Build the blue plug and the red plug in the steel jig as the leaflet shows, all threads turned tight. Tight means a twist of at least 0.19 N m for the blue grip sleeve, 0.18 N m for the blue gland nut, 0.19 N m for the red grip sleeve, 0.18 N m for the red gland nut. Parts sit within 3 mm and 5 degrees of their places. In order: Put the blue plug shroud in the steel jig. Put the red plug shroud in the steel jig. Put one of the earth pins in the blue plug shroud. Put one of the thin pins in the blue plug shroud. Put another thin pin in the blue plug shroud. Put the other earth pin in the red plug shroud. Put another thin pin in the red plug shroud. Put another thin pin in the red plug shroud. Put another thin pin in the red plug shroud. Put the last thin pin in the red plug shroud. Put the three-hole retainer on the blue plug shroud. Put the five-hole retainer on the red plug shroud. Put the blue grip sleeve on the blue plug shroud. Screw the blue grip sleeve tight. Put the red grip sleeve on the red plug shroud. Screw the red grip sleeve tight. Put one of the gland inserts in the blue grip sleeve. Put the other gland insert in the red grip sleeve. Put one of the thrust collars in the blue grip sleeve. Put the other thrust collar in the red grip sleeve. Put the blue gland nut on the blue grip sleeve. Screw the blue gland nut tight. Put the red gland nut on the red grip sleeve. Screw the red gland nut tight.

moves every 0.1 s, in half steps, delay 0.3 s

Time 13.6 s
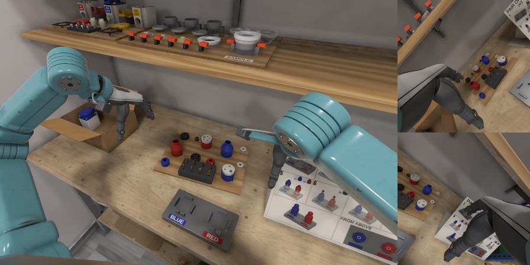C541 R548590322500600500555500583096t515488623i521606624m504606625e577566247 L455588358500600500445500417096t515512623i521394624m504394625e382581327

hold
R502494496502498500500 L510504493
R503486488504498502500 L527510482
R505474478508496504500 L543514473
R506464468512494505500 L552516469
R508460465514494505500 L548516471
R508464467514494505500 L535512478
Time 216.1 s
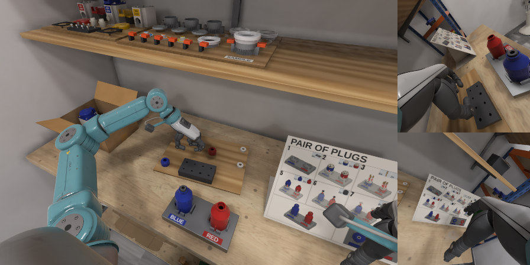C541 R567583279501599514580490560096t515488623i521606624m504606625e574584207 L492630379500600499401500514018t517476606i517430608m507456574e408605358

L510524605503472501500e547494517
L512530604502472499500
L511536602502472499500
L509550594503474501500
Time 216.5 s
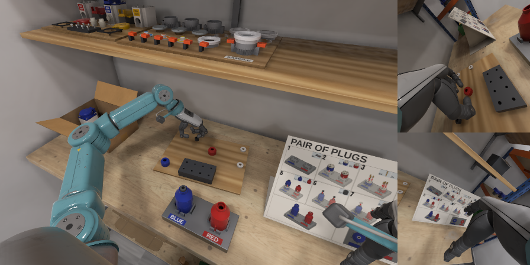C541 R567583279501599514580490560096t515488623i521606624m504606625e574584207 L494635401500600499400500495018t517476606i517430608m507456574e417605362

L508560583503476501500
L508566561503480501500
L505566538502484499500
L503552519502490499500
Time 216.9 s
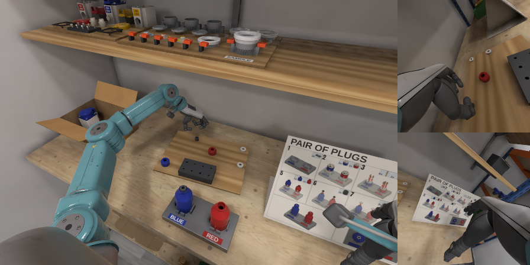C541 R567583279501599514580490560096t515488623i521606624m504606625e574584207 L496644421500600499403500476018t517476606i517430608m507456574e430606364

L500534509502494499500
L500516504
hold
hold
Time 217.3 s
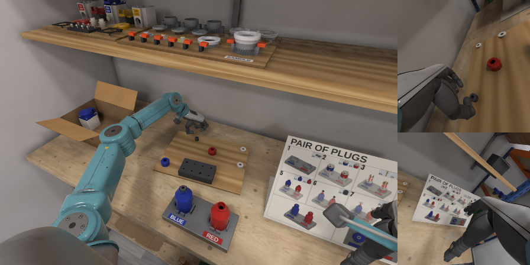C541 R567583279501599514580490560096t515488623i521606624m504606625e574584207 L497656428500600499406500466018t517476606i517430608m507456574e434610364

L502500499
hold
hold
hold
L500508500
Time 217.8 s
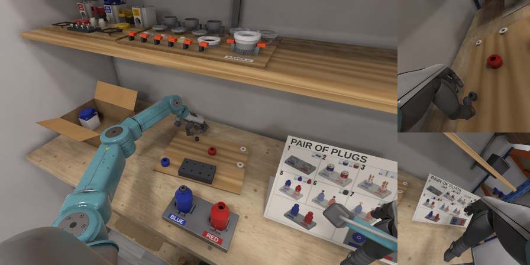C541 R567583279501599514580490560096t515488623i521606624m504606625e574584207 L497657428500600500406500466018t517476606i517430608m507456574e433610364

L500518500
L500528500
L500534500t500497500i500503500
L500530500t500495500i500505500
L500522500i500505500
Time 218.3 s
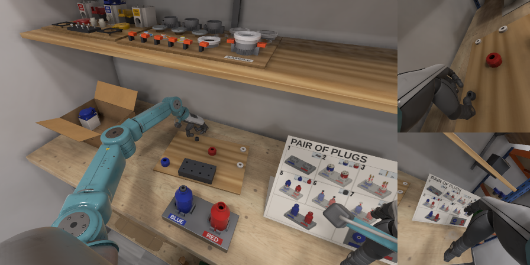C541 R567583279501599514580490560096t515488623i521606624m504606625e574584207 L497661428500600500406500466018t517476606i517430608m507456574e434612364

Li501505500
L500504500i501505500
Lt501498500i501505500
Lt501500500i500501500
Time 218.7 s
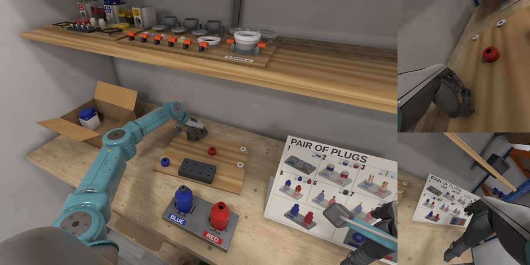C541 R567583279501599514580490560096t515488623i521606624m504606625e574584207 L497665429500600500406500466010t517471606i518436608m507456574e434614364

Lt500500499i500501498m500500499
Lt500497498i501503497m500500497
hold
Lt500497499i500504499m500500497
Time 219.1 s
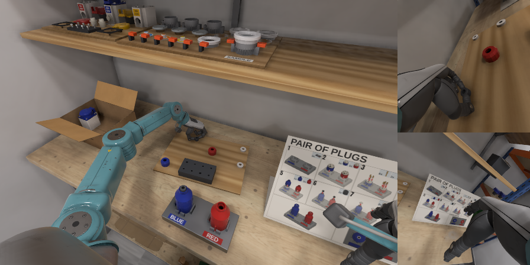C541 R567583279501599514580490560096t515488623i521606624m504606625e574584207 L497666428501600500406500466009t518471606i518438608m507456574e434614364

Lm500500497
Lm500500497
Lm500500497
L502488499
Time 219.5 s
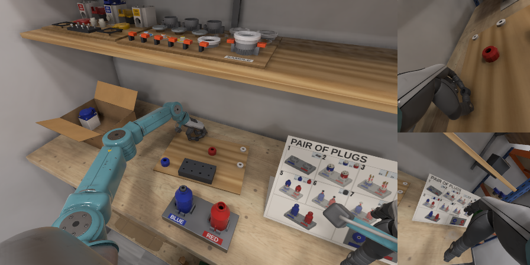C541 R567583279501599514580490560096t515488623i521606624m504606625e574584207 L497666428500600500406500466007t518469606i518438607m507456570e434614364

L501468497i501505498m500500497
L503444487501502502500
L505426470501506502500m500500497e471468496
L509422446500508500500e458470496
